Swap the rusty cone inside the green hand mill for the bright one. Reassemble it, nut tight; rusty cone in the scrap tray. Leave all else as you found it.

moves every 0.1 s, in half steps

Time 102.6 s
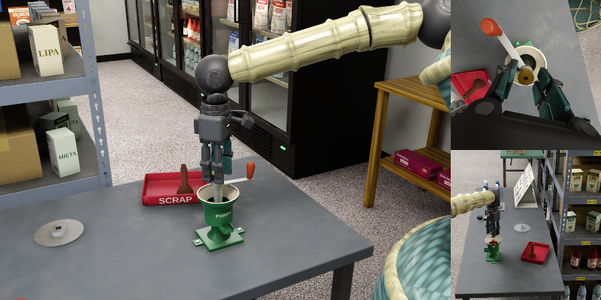C524 R492620485500600499473499404040e608535481

R498502498500388500500e508550544
R498502498500388500500
R500500500500388498500e503548537
R500500500500388498500
R498500500498388500500e502546531
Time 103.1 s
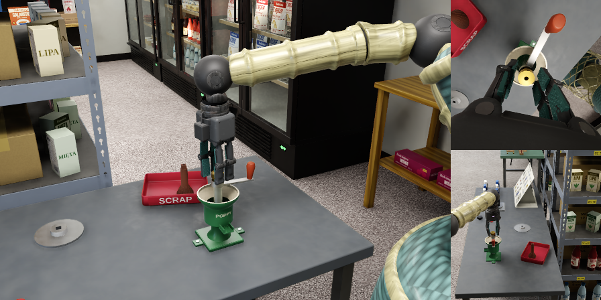C524 R492620485501600500570499429040e610548491

R498500498498388500500
R500500498500390500500e502544527
R500500498500390500500
R500500500500392500500e501540522
R500500500500394500500
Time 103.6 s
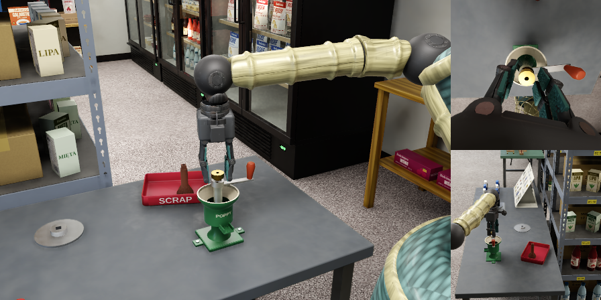C524 R492620485501600501598499522040e610559498

R500500500500394500500e499536520
R498500498500394500500
R498502500500394500500e498536518
R500500498500400500500
R500500500500412500500e498530512
